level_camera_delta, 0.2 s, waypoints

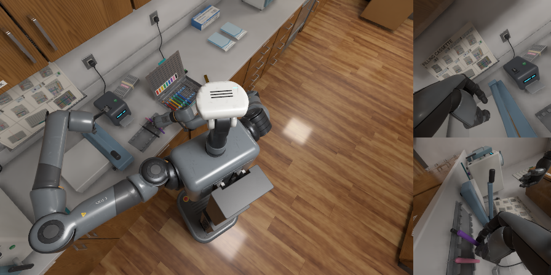R -246 1049 590, -50 81 32, -82 -32 -47, 0, tips 16 35 124, 24 55 125, 6 44 68, -13 41 61. L -471 807 424, 0 100 0, 84 0 -55, 5, tips 16 -31 123, 25 -61 125, 6 -44 75, -13 -40 67. Base. Camera 1121, 4 90 44, 100 -4 0

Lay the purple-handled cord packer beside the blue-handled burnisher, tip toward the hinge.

R571487591504507503501t501508498i499493497m500500497r500501497 L499500500500500500501t500500500i500500500m500500500r500500500 B500500501
